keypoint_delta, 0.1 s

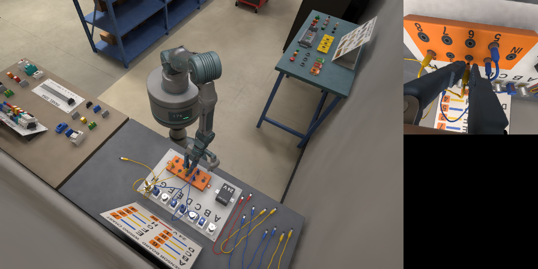R -6 1169 525, -30 87 -40, 75 -4 -66, 12. Base. Camera 1254, 4 84 55, 100 -5 0

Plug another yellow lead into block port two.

R501511502508498489490499505 B500500500
